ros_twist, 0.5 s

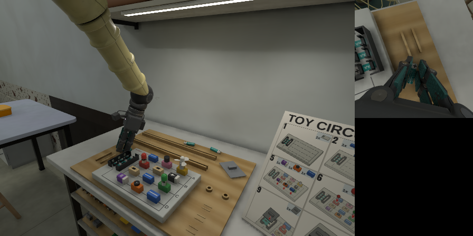R 828 -301 837, -17 34 -92, 90 43 0, 17. Camera 197 -602 1213, 93 12 -35, 13 -99 1

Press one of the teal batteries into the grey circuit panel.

twist: {linear: {x: 0.000, y: 0.000, z: 0.008}, angular: {x: 0.00, y: 0.00, z: 0.02}}
gripper: {position: 0.007}
